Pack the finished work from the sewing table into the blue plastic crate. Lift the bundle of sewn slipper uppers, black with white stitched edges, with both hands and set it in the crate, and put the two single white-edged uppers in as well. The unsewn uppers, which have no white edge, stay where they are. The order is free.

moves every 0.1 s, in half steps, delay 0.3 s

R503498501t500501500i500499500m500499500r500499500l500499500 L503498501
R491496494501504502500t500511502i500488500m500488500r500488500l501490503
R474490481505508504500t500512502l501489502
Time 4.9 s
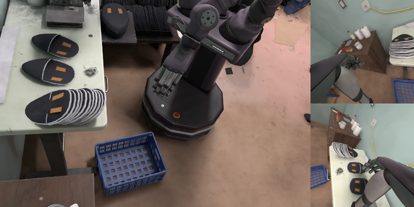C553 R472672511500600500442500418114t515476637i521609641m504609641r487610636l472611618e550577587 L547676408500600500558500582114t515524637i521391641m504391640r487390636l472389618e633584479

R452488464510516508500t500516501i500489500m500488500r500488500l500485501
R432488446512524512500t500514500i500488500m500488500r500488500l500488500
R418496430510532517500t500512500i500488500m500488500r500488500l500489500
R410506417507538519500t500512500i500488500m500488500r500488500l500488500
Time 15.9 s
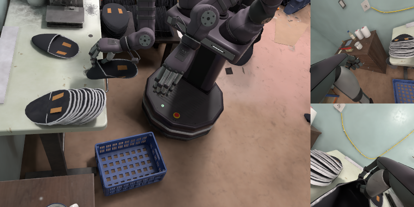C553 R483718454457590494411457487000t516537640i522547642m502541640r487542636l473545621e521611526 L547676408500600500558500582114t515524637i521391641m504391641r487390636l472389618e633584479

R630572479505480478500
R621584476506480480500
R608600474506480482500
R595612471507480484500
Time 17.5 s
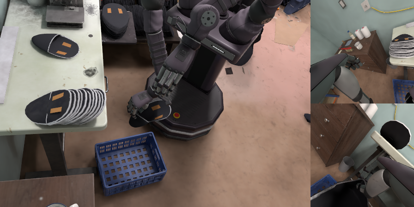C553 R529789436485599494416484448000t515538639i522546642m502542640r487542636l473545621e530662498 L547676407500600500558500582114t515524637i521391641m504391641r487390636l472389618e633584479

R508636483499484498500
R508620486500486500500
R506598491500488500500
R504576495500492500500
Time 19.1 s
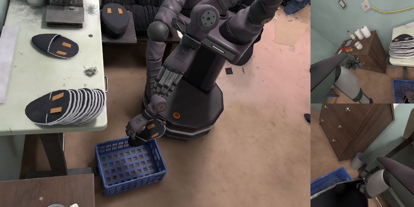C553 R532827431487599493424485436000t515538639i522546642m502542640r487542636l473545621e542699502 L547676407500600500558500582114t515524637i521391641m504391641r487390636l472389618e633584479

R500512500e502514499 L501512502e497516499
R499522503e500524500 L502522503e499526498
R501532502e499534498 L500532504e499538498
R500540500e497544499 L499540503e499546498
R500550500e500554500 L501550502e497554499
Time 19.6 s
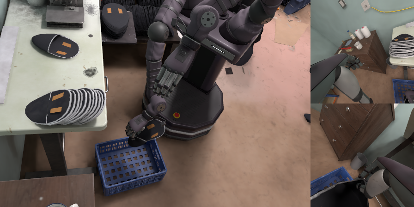C553 R532829431487599493424486436000t515538639i522546642m502542640r487542636l473545621e543700502 L547678407500600500558500582114t515524637i521391641m504391640r487390636l472389618e633585479

R500558500e503564501 L501560502e496560498
R501568502e507572503 L501570502e493562497
R501568502e507572503 L501568502e493562497
R501562502e504566502 L501564502e495562499
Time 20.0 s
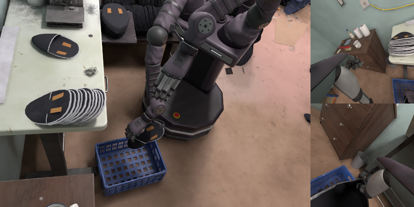C553 R532837431487599493424485436000t515538639i522546642m502542640r487542636l473545621e543708502 L547685407500600500558500582114t515524637i521391641m504391641r487390636l472389618e633593479

R500560500e501564502 L499560503e497560499
R501558502e501562502 L500558504e497560499
R501556502e500560500 L499556503e499560498
R501556502e500560500 L501556502e499560498
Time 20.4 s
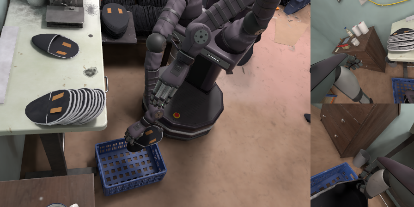C553 R532846431487599493424485436000t515538639i522546642m502542640r487542636l473545621e543716502 L547695407500600500558500582114t515524637i521391641m504391641r487390636l472389618e632600479

R500556500e500560500 L501556502e499560498
R500556500e500560500 L501556502e499560498
R500558500e501562502 L501558502e497560499
R501556502e500560500 L501556502e499560498
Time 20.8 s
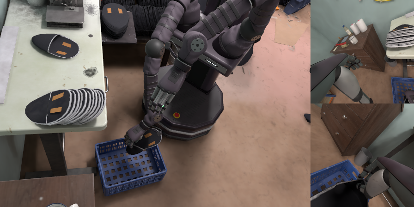C553 R532856431487599493424485436000t515538639i522546642m502542640r487542636l473545621e543728502 L547705408500600500558500582114t515524637i521391641m504391641r487390636l472389618e632611479

R501556502e500558500 L501556502e499560498
R501556502e500560500 L501558502e499560498
R500556500e500560500 L501556502e499560498
R500556500e500558500 L501556502e499560498
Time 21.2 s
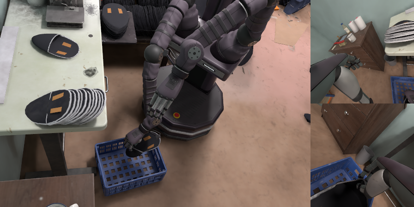C553 R532865431487599493424486436000t515538639i522546642m502542640r487542636l473545621e543737502 L547714408500600500558500582114t515524637i521391641m504391641r487390636l472389618e632620479

R500558500e500560500 L501556502e497560499
R500556500e500558500 L499556503e499560498
R500558500e501560502 L499558503e497560499
R500556500e500558500 L499556503e499560498
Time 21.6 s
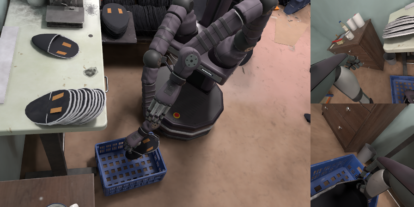C553 R532875431487599493424485436000t515538639i522546642m502542640r487542636l473545621e543746502 L547723408500600500558500582114t515524637i521391641m504391641r487390636l472389618e632629479

R501556502e500560500 L501558502e499560498
R501556502e500560500 L501556502e499560498
R501556502e500560500 L501556502e499560498
R500556500e500560500 L501556502e499560498
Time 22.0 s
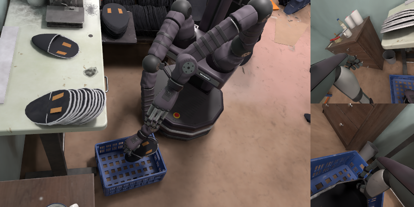C553 R532884431487599493424486436000t515538639i522546642m502542640r487542636l473545621e543755502 L547732408500600500558500582114t515524637i521391641m504391641r487390636l472389618e632639479

R500558500e501562502 L501558502e497560499
R500556500e500560500 L501556502e499560498
R500556500e500558500 L501556502e499560498
R500556500e500560500 L501556502e499560498
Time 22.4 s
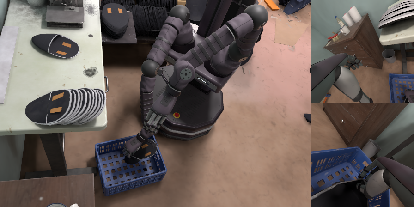C553 R532893431487599493424485436000t515538639i522546642m502542640r487542636l473545621e543764502 L547741408500600500558500582114t515524637i521391641m504391641r487390636l472389618e632648479

R500556500e500558500 L501556502e499560498
R500558500e500560500 L501558502e497560499
R501556502e500558500 L501556502e499560498
R500552500e497554499 L501552502e501560497
